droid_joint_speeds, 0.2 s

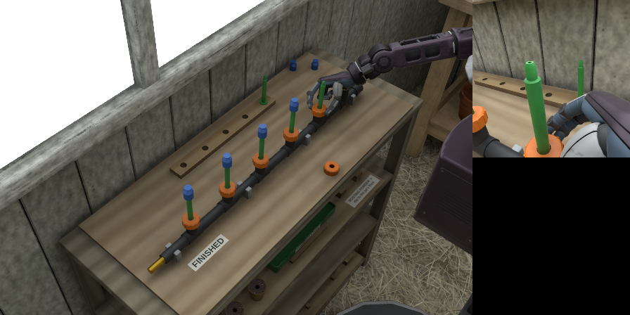R joints 86 66 -102 109 105 -23 33, 492 -130 971, -13 69 -71, 98 19 0, 31, tips 13 17 104, 20 61 105, 5 61 105, -8 33 51, -18 33 46. Torso joints 661. Base. Camera -67 816 1960, 45 -50 -74, -74 -67 1

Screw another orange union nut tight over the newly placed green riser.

[0.14, 0.03, -0.20, 0.13, -0.50, 0.15, 0.61, 0.79, 0.000, 0.000, 0.000, 0.000, 0.000, 0.000, 0.000, 0.000, 0.000, 0.000, -0.001, -0.005, -0.004, 0.000, -0.005, 0.000, 0.000, 0.000, 0.00]
